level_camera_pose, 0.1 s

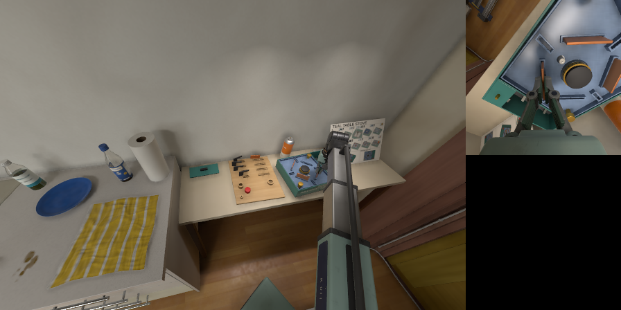R 490 682 571, 0 100 0, -87 0 49, 3. Base. Camera 789, 0 70 72, 100 0 0
R623671393500600500413500549003 B500500500

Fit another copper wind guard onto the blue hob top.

R623672393500600499413500549000
